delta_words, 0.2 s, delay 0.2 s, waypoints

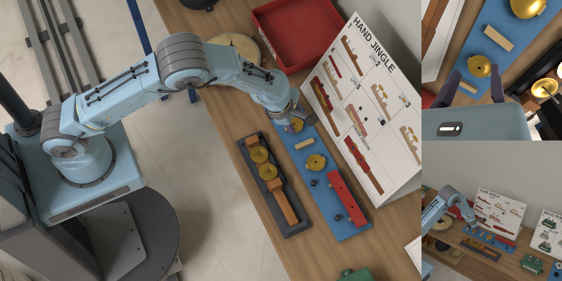R 81 1403 740, 31 95 -11, -34 0 -94, 58. Camera 1454, -9 89 45, 99 10 0

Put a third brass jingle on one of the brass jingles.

R down 16
